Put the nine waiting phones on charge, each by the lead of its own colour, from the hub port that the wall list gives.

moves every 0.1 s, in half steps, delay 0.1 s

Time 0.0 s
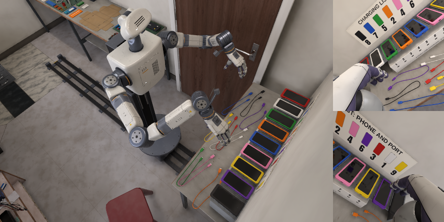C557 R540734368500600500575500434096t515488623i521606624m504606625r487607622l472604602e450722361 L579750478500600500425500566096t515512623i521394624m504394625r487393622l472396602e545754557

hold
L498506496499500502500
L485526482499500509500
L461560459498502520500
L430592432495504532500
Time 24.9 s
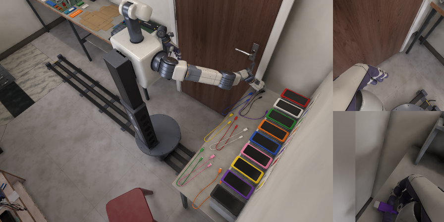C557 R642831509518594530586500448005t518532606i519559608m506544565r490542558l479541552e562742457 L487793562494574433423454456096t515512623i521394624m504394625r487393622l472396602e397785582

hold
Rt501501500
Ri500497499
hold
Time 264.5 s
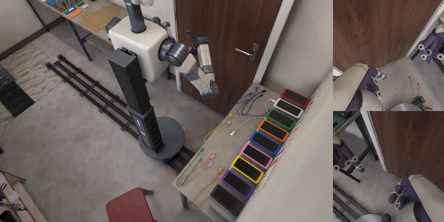C557 R509771542434574486535546581011t517529607i517566608m506543574r490540566l478539560e540763456 L483771562505574433431454444072t515512623i515395624m506456575r490460566l479461560e391764566

B500498472
B500498467
B500497462
B500497456
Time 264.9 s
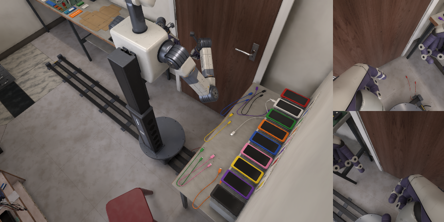C557 R514771536433574492542546578011t517529607i517566608m506543574r490540566l478539560e539763448 L491771557499574433427454450072t515512623i515395624m506456575r490460566l479461560e399764569

B500496451
B501496446
B501495441
B500494435
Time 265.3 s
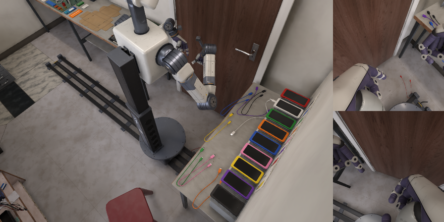C557 R523771524433574502553546571011t517529607i517566608m506543574r490540566l478539560e535763434 L503771548489574434420454461072t515512623i515395624m506456575r490460566l479461560e413764574

B501494432
B502494429
B502493425
B503492422
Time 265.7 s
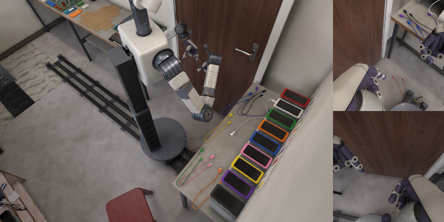C557 R533771504435574515566546559011t517529607i517566608m506543574r490540566l478539560e526763415 L518771533476574438414454478072t515512623i515395624m506456575r490460566l479461560e434764576

B503492420
B504492416
B505493415
B505492413
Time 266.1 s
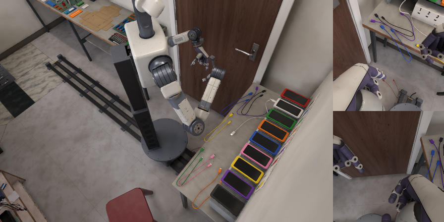C557 R540771480440574530578546541011t517529607i517566608m506543574r490540566l478539560e513763395 L532771511462574445411454499072t515512623i515395624m506456575r490460566l479461560e461764573

B505492412
B506493411
B507493410
B507493411
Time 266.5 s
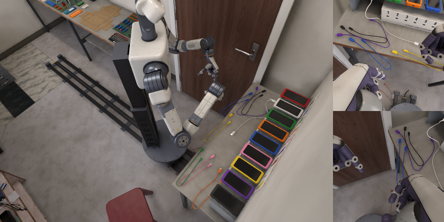C557 R542771454450574545586546520011t517529607i517566608m506543574r490540566l478539560e493763379 L542771486449574457414454522072t515512623i515395624m506456575r490460566l479461560e488764564

B508494412
B508495412
B508495414
B508496417
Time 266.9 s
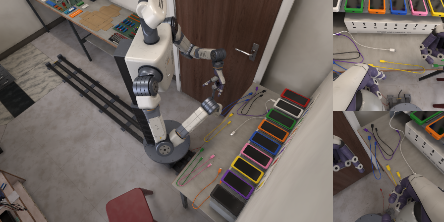C557 R538771429463574556589546497011t517529607i517566608m506543574r490540566l478539560e471763368 L546771459440574471423454543072t515512623i515395624m506456575r490460566l479461560e514764549

B508497419
B507497422
B507497425
B507498428
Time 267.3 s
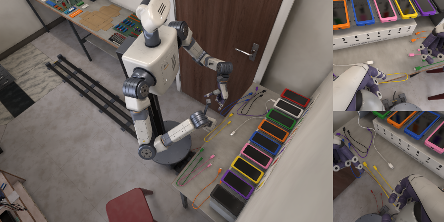C557 R529771408477574563585546477011t517529607i517566608m506543574r490540566l478539560e450763364 L544771436434574486435454560072t515512623i515395624m506456575r490460566l479461560e534764529

B506499432
B506500435
B505500440
B505500444
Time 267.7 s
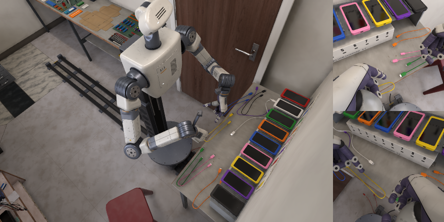C557 R518771393490574566579546460011t517529607i517566608m506543574r490540566l478539560e432763366 L539771417433574499448454572072t515512623i515395624m506456575r490460566l479461560e548764511

B504500450
B504500454
B503500460
B502500466
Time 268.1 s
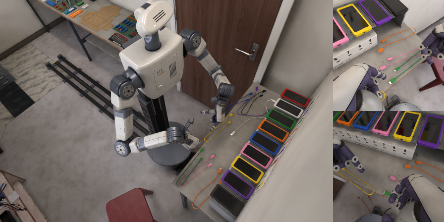C557 R508771384500574567573546449011t517529607i517566608m506543574r490540566l478539560e418763370 L532771405434574509459454578072t515512623i515395624m506456575r490460566l479461560e555764495

B502500472
B502501478
B501501484
B500500490
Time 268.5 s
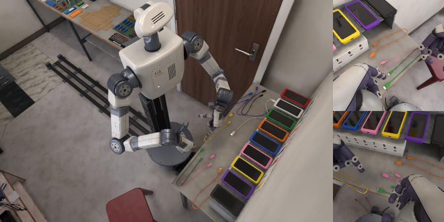C557 R503771380505574567569546444011t517529607i517566608m506543574r490540566l478539560e411763373 L528771399435574514465454581072t515512623i515395624m506456575r490460566l479461560e558764487

hold
hold
hold
hold
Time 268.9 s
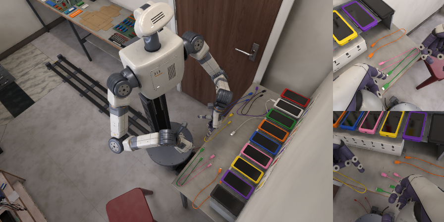C557 R502771380505574567568546443011t517529607i517566608m506543574r490540566l478539560e410763374 L527771399435574515466454582072t515512623i515395624m506456575r490460566l479461560e559764485

hold
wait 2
L500500500
L507504500499498497500
L516506500499494495500e515490513
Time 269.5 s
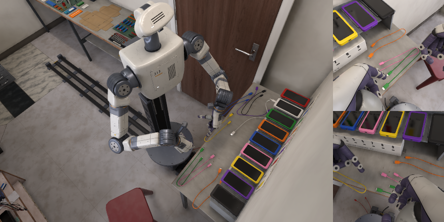C557 R502771380505574567568546443011t517529607i517566608m506543574r490540566l478539560e410763374 L528771399435574515466454582072t515512623i515395624m506456575r490460566l479461560e559764485

L523510500497490494500e528482523
L532512500494488490500e536474530
L541516501494486487500e542468536
L549516503492484486500e547460543
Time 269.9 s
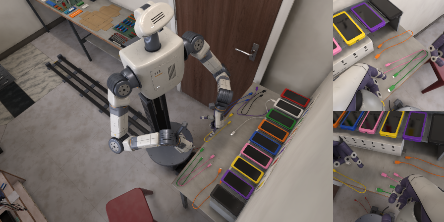C557 R502771380505574567568546443011t517529607i517566608m506543574r490540566l478539560e410763374 L532773398438578509458457580072t515512623i515395624m506456575r490460566l479461560e563760489

L557516505490482485500e550450549
L564514509489482482500e553442556
L570512515488482481500e554430559
L570510522487484483500e552422562
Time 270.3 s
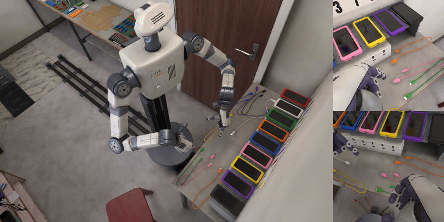C557 R502771380505574567568546443011t517529607i517566608m506543574r490540566l478539560e410763374 L544777399447585497445468577072t515512623i515395624m506456575r490460566l479461560e574750499

L570504526484488484500e546414561
L570500531484490484500e541406561
L565494535486492485500e536400558
L559490541486494488500e528396555
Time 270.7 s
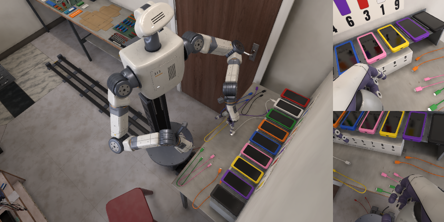C557 R502771380505574567568546443011t517529607i517566608m506543574r490540566l478539560e410763374 L560778404459589483434484574072t515512623i515395624m506456575r490460566l479461560e584733512

L554486547487496490500e519394552
L549484551488498493500e511392550
L540482551491500495500e505398540
L535480552493502496500
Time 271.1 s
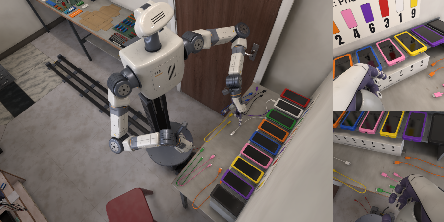C557 R502771380505574567568546443011t517529607i517566608m506543574r490540566l478539560e410763374 L571775413466590473431496572072t515512623i515395624m506456575r490460566l479461560e588711523

L528478551494502499500
L523480548496504500500
L516482541
L511484536499502502500
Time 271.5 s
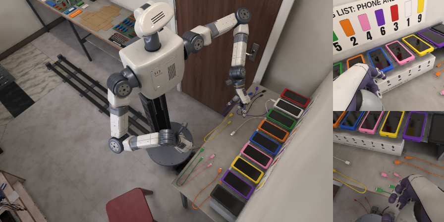C557 R502771380505574567568546443011t517529607i517566608m506543574r490540566l478539560e410763374 L578771423468590470432500574072t515512623i515395624m506456575r490460566l479461560e587691529

L508486530499502502500
L505490524
L504494514
L502498508
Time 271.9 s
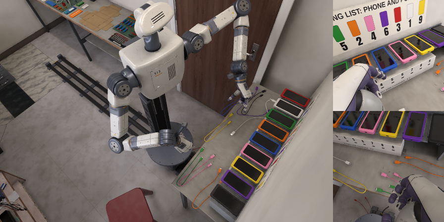C557 R502771380505574567568546443011t517529607i517566608m506543574r490540566l478539560e410763374 L579768430467589470433500575072t515512623i515395624m506456575r490460566l479461560e585680532

hold
hold
hold
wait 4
L502540492t500489501i500516500
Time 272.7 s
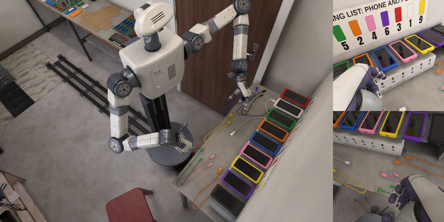C557 R502771380505574567568546443011t517529607i517566608m506543574r490540566l478539560e410763374 L580768431466589470433500575072t515512623i515395624m506456575r490460566l479461560e584679532

L504580484500502500500i500517498
L505604480499504502500t500487501i500515495
L509606480t500490496i501514483
L506610481500502500500t500489490i501512486
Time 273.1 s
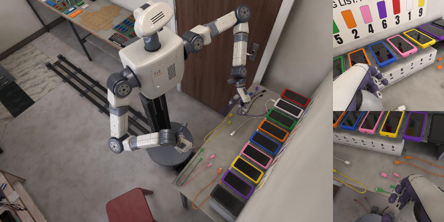C557 R502771380505574567568546443011t517529607i517566608m506543574r490540566l478539560e410763374 L580781428466589470434500576052t515501624i515412622m506456575r490460566l479461560e587693530

L505608480t500487483i501510490
L505606480500502500500t501490486i501509498
L505606482t501489491i501505499
L505596482500502500500t501490497i500504500
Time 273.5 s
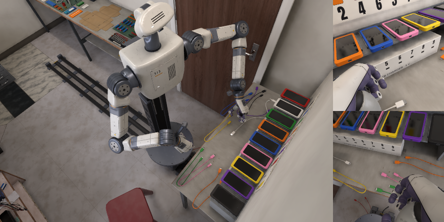C557 R502771380505574567568546443011t517529607i517566608m506543574r490540566l478539560e410763374 L582804424465589471436500577028t516485609i516427608m506456575r490460566l479461560e586713524

L505576487501502498500t500493498i501509497m500500499r500499499l500500499
L503546490t500501500i500501500m500501500r500499500l500499500
Lt500501500
Lt501499500i500499501
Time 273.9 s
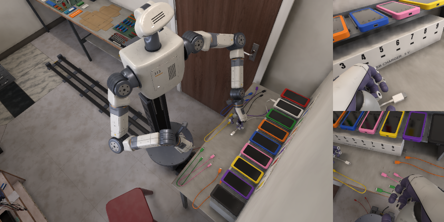C557 R502771380505574567568546443011t517529607i517566608m506543574r490540566l478539560e410763374 L583820421464589471437500578016t516476606i518435606m506456574r490460566l479461559e584726519

L502498501t501488496i502511495m500500498r500500498l500500498
L501504498t500497500i500501500m500499500r500501500l500501500
L500526484500498500500t500497500i500502500m500500499r500500499l500500499e497524482
L499548469500494500500t500503502i499494503m500500501r500500501l500500501e490546469
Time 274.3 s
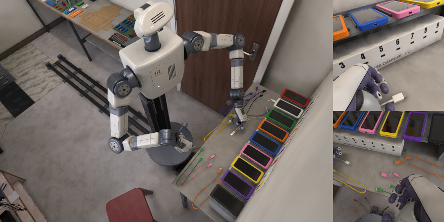C557 R502771380505574567568546443011t517529607i517566608m506543574r490540566l478539560e410763374 L583820421465589471437500577008t517471604i518439605m506457573r490459565l479461559e584727518

L499554469
L499548481
L500536493
L498526499500498500500
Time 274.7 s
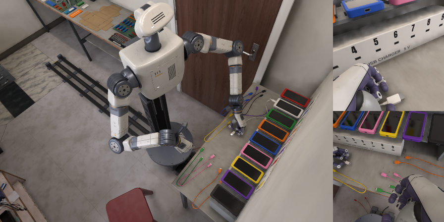C557 R502771380505574567568547443011t517529607i517566608m506543574r490540566l478539560e410763374 L583830416465589471435500576013t517473606i517433608m506457574r490460566l478461560e581736512

hold
hold
L500504500
hold
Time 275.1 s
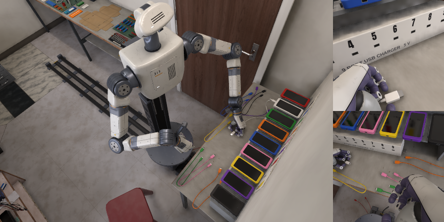C557 R502771380505574567568546443011t517529607i517566608m506543574r490540566l478539560e410763374 L582833416466589470434500575013t517473606i517433607m506457574r490460566l478461560e580738511

Lt500496501i500504501
hold
Lt500496500i500505500
Lt500497500i501505500
Li501505500
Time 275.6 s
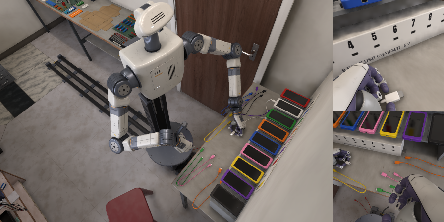C557 R502771380505574567568546443011t517529607i517566608m506543574r490540566l478539560e410763374 L582833416466589470434500575008t518470606i518437608m506457574r490460566l478461560e580738511

Lt500498500i501505500
Lt499502500i499500500
Lt499499499i500502499m500500499r500500499l501500499
Lt500496498i501505497m500500497r500500497l501500497
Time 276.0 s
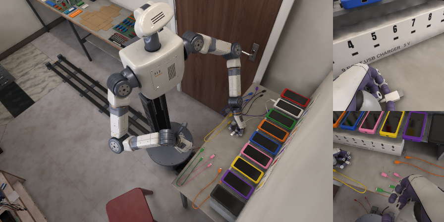C557 R502771380505574567568546443011t517529607i517566608m506543574r490540566l478539560e410763374 L582833416466589470434500575005t518469606i518440608m506457574r490460566l478461560e580738511

Lt500493497i501507497
Li501506497m500500497r500500497l501500497
L501498503t500493497i501508497m500500497r500500497l500500498
L502492501m500500497l500500498
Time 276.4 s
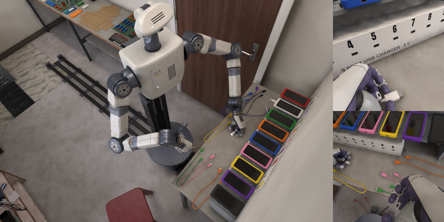C557 R502771380505574567568546443011t517529607i517566608m506543574r490540566l478539560e410763374 L582833416466589470434500575004t518468606i518440607m507457571r490460563l479461557e580738511

L500482500t500495498i501507497m500500497r500500497l500500498
L500474500t500497499i501505498m500500497l500499498
L500466500t500498499i501504498m500500497r500499497l500499498
L500462500m500499498
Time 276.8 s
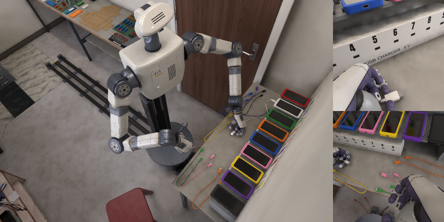C557 R502771380505574567568547443011t517529607i517566608m506543574r490540566l478539560e410763374 L582830416466589470434500575004t518467606i518440608m507457567r491460560l479460554e581736513

L500474500r499499499l500499499
Lr499499500
hold
hold
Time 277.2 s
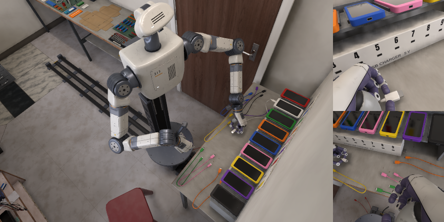C557 R502771380505574567568546443011t517529607i517566608m506543574r490540566l478539560e410763374 L582825416466589470434500575004t518467606i518440608m507456565r490458558l478459552e583732514

L513468514500486500500
L526440531497472501500
L533442540497464501500
L530462536497462501500i501505497
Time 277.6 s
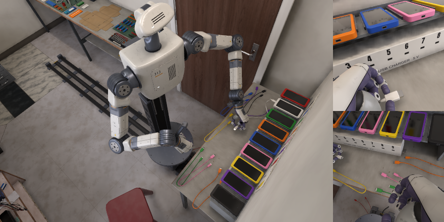C557 R502771380505574567568547443011t517529607i517566608m506543574r490540566l478539560e410763374 L586818420469589465425500566004t518467606i518440608m507456565r490458558l478459552e582729519

L529478530500462500500t500497498i501506497m500500499r500499499e482494531
L528488528500460500500i501505497l500500499e483498525
L527494525497460501500i501506497m500499498r500499498
L525498526497460501500i501505498
